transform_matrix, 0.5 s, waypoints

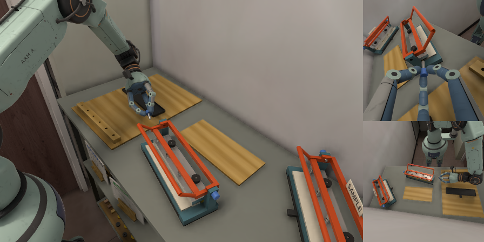R 449 91 102, -19 -84 -51, -41 54 -74, 13, tips 0 -14 146, 14 7 146, -13 7 146. Base. Camera 97 -504 614, 50 59 -63, 77 -63 3
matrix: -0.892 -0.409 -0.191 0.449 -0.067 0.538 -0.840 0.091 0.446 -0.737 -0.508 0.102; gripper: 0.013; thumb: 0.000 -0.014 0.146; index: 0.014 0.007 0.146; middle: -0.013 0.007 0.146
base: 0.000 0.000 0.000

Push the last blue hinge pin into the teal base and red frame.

matrix: -0.675 -0.705 -0.219 0.467 -0.180 0.444 -0.878 0.077 0.716 -0.553 -0.426 0.096; gripper: 0.000; thumb: 0.000 -0.005 0.141; index: 0.002 0.001 0.139; middle: -0.002 0.001 0.140
